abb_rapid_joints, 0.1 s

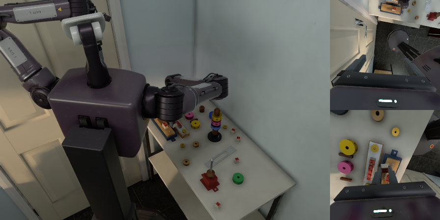R joints 68 34 -99 86 -67 -17 79, 454 -154 87, 0 0 -100, -88 48 0, 17. L joints -9 146 58 122 -76 65 122, 323 140 584, 0 0 -100, -70 -71 0, 110. Torso joints 904. Base. Camera -614 -384 1227, 70 18 -69, 20 -98 -5
T_ROB_R: MoveAbsJ [67.7,33.9,-99.1,85.9,-67.0,-17.0,78.8], vmax, fine, tool0;
T_ROB_R: g_MoveTo 17.0;
T_ROB_L: MoveAbsJ [-8.7,146.4,58.2,121.9,-75.8,64.5,122.2], vmax, fine, tool0;
T_ROB_L: g_MoveTo 110.0;
Set_torso [903.7];
Set_base [0.0,0.0,0.0];

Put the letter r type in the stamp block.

T_ROB_R: MoveAbsJ [66.8,24.7,-97.2,75.9,-67.9,-16.3,90.3], vmax, fine, tool0;
T_ROB_R: g_MoveTo 0.0;
T_ROB_L: MoveAbsJ [-8.7,146.3,58.3,122.1,-75.7,64.4,122.4], vmax, fine, tool0;
Set_torso [904.5];
